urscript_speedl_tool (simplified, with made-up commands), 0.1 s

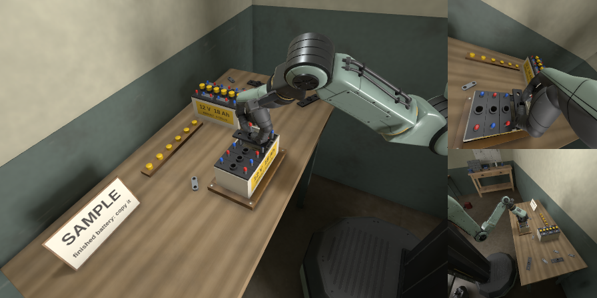R 32 417 468, -6 100 -4, -45 1 89, 5, tips 22 38 129, 25 70 131, 8 53 80, -14 50 71. Base. Camera 539, -6 70 71, 100 9 0

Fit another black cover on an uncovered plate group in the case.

speedl(in_tool([-0.005, -0.002, 0.024, 0.00, 0.00, 0.00]), a=5)
rq_move(255)
set_thumb([0.000, 0.000, 0.000])
set_index([0.000, 0.000, 0.000])
set_middle([0.000, 0.000, 0.000])
set_ring([0.000, 0.000, 0.000])
set_base([0.000, 0.000, 0.00])
